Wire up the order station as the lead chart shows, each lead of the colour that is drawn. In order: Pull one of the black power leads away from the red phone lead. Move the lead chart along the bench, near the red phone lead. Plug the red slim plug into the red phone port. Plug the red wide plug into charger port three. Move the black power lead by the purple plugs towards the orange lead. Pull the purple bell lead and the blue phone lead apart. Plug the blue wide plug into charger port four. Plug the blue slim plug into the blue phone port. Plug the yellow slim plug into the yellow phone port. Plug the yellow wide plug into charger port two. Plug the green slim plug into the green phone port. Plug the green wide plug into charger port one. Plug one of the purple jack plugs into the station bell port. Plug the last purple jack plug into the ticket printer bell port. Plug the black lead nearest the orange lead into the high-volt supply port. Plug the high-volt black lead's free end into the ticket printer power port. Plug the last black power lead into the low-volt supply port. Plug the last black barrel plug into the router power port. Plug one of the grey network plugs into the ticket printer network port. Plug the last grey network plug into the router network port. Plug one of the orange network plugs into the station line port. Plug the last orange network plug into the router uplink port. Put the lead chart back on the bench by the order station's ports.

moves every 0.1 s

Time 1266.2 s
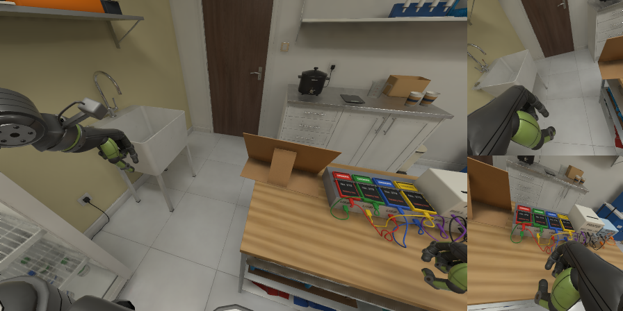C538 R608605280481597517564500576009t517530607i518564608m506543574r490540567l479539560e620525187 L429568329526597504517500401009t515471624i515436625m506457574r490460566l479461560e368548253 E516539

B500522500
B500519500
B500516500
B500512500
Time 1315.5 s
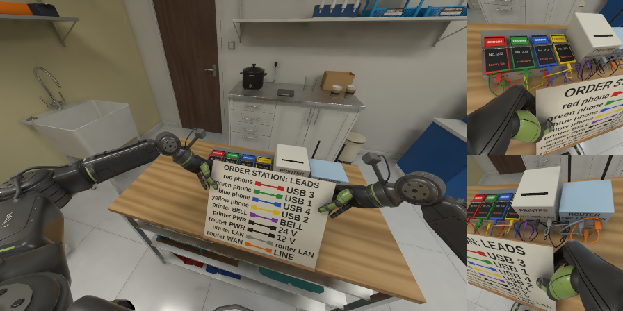C538 R568609321428567481523550584000t515538624i521550625m505550625r487550622l473549609e621588240 L482608344552567446477451416000t515462625i521450625m504449625r488450621l472451609e390568301 E516539

L499502497
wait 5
R499500500
hold
hold
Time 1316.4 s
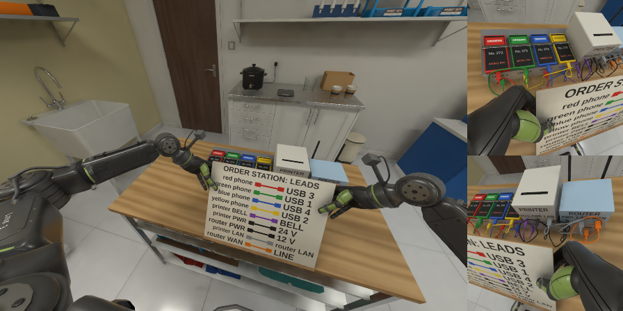C538 R568609320428567481523549584000t515538624i521549625m505550624r487550622l473549609e621588240 L482609344552567446477451416000t515462625i521450625m504449625r487449621l472451609e390568301 E516539

R500499501 L500501501
R501499502 L501500503
R501499503 L502500503
R501500503 L502501503
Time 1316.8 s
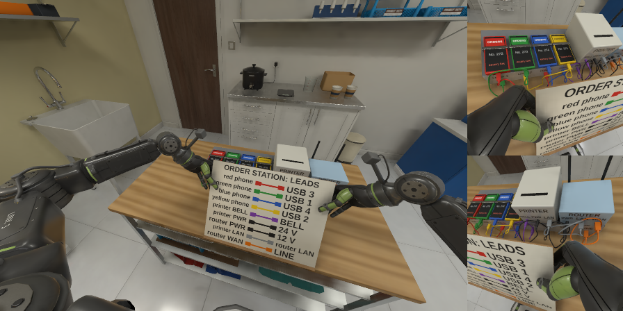C538 R568609322428567480523550584000t515538624i521549625m505550624r487550622l473549609e621588241 L482608345552567446477451416000t515462625i521451625m504449625r488450621l472451609e390568302 E516539

R502500503 L502501503
R502500503t504530486i498480489m500495498r501494497 L502501503
L502502502
hold
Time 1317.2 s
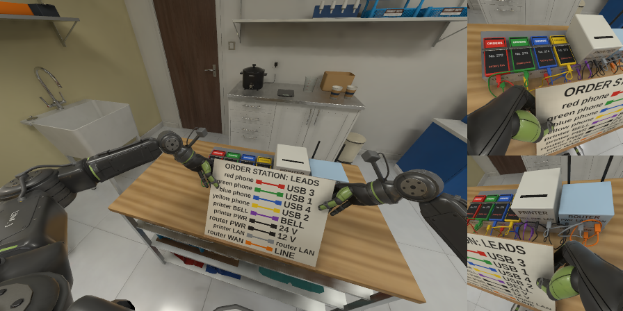C538 R569609323428566480523550584000t515538624i521549625m505550625r487549621l473549609e621588242 L483608346552567446477451416000t515462625i521451625m504449625r488450621l472451609e392568303 E516539

Lt504466483m500503499r501503499
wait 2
R500501500500500500500t502516494i499489495m500498499r501497498 Lt501482493i498513494m500501499r500501499
Rt500501500i500499500m500499500r500499500 Lt500499500i500499500m500500499r499500500
Rt500498500i500502500m500502500r500502500l500502500 Lt500502500i501498501m500498500r500498500l500498500
Rt500497500i500505500m500505500r500505500l500504500 Lt500503500i501496501m500495501r500495500l499496500
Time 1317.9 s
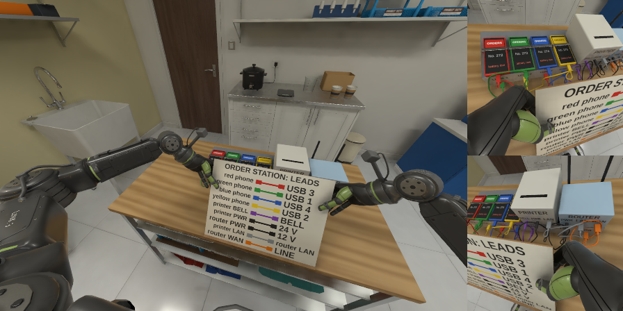C538 R569609323428566480523550584001t515535625i521550625m505550625r487550621l473550609e620588242 L483609346552567446477450416001t515465625i521449626m504449624r488450621l472451609e391568303 E516539

Rt500492499i500514499m500513500r500511500l500513500 Lt500508499i500483501m500489501r500492499l499486501
Rt500479499i500521500m500518500r500522501l500526500 Lt500520498i500478500m500481500r500482501l500477500
R500499498t500470498i500523501m500526501r500525501l500529500 Lt500530497i500474499m500478500r500477501l500474501
Rt500483500i500520501 Lt500518499i500482499
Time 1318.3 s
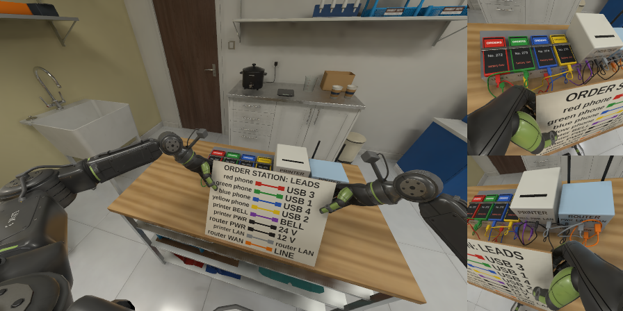C538 R568609322428566480523550584040t515515624i520571625m505570625r487571622l472574610e620588241 L483609346552567446477450416040t515484624i521428626m504430625r488431622l471428610e391568302 E516539

Rt500496500m499512500r500512499l500510499 Lt500505500m500488500r500488500l501487499
Lr500492500
R505499498 L495498500l501496499
R513498496l500501500 L487498503t500498500
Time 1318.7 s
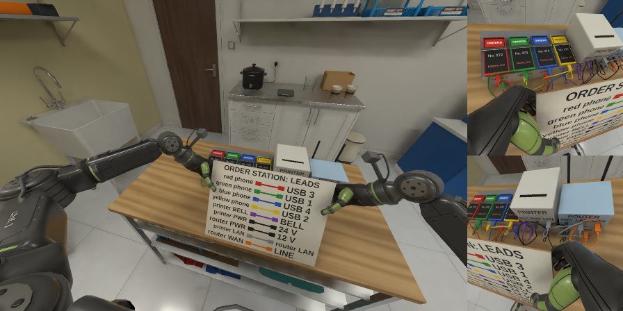C538 R569609322428566480523550584056t515511624i521582626m504582625r487583621l472584609e621588241 L482609346552567446477451416056t515490624i521418626m504418625r488418622l472415609e391568302 E516539

R519497493 L481497505
R521497492 L479496504
R523495491 L476495504
R525492490 L474493504
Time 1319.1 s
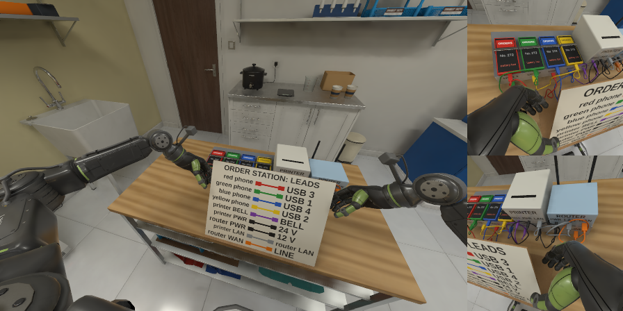C538 R578608319428566480523550584056t515511624i521582626m504582625r487583621l472585609e623585236 L473608348552567447477451416056t515489624i521418626m504418625r488417622l472415609e387567298 E516539

R527490488 L471490504
R530487486 L467487504
R528487486 L469487503
R522489489 L475489501
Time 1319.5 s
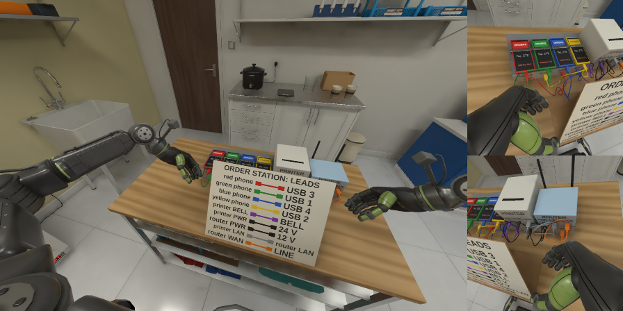C538 R591603314428566480523550584056t515511624i521582626m504582625r487583621l472585609e626581230 L460603350552567447477451416056t515489624i521418626m504418625r488417622l472415609e383564293 E516539

R513493493 L485493501
R506497497 L494497500
hold
L500499499
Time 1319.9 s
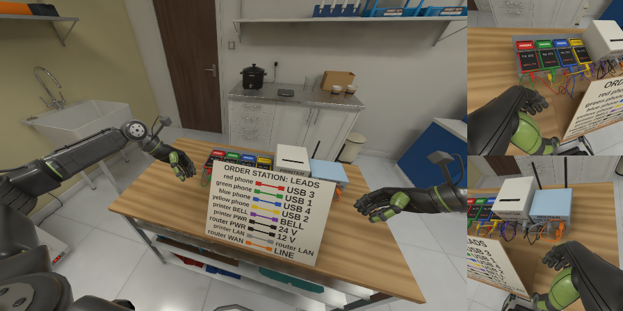C538 R595602313428566480523550584056t515511624i521582626m504582625r487583621l472585609e627579228 L456602351552567447477451416056t515489624i521418626m504418625r488417622l472415609e381563292 E516539

hold
R501499494502499498500 L498499497501498501500
R505500486504499496500 L494499493503495504500
R509501475507500492500 L489499488505492508500
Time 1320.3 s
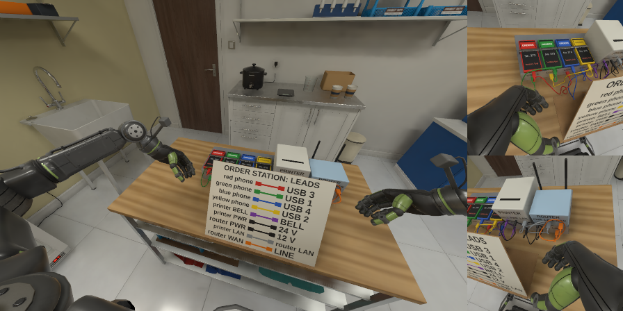C538 R595602310430569481524547585056t515511624i521582626m504582625r487583621l472585609e628578224 L455602349552569450481452414056t515489624i521418626m504418625r488417622l472415609e380562289 E516539

R512501466510501488500 L485499483507489512500
R512500463510503487500 L483499481509487513500
R509500468508505487500e499412455 L483500481510489511500
R508501473507507487500e490415468 L483501483510491510500
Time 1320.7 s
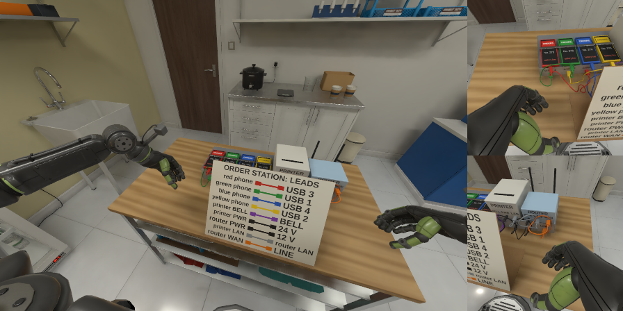C538 R600603297444583494534530589056t515511624i521582626m504582625r487583621l472585609e630550203 L447602344546583468505462408056t515489624i521418626m504418625r488417622l472415609e373556280 E516539

R509501474507510486500e482432473 L481502483511492511500
R510501472506512485500e478444476 L478502478514492512500
R508502471505512485500e479459480 L475502473516494511500
R506501474504511486500e484476483 L474501472515498509500e491479451
